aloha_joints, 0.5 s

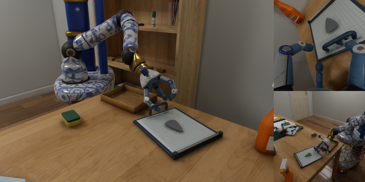R joints -96 59 -70 109 -45 -36 -108, 525 457 48, 65 54 -53, -22 -53 -82, 48, tips 0 -25 136, 46 25 145, -16 10 108. Torso joints 336. Camera 1153 320 362, -92 3 -39, 4 100 -1
[-1.678, 1.026, -1.227, 1.910, -0.780, -0.631, -1.879, 0.34, 0.000, -0.025, 0.136, 0.046, 0.025, 0.145, -0.016, 0.010, 0.108, 0.336]

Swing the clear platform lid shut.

[-1.669, 1.018, -1.203, 1.895, -0.798, -0.591, -1.836, 0.28, 0.000, -0.025, 0.136, 0.035, 0.017, 0.147, -0.016, 0.010, 0.109, 0.336]
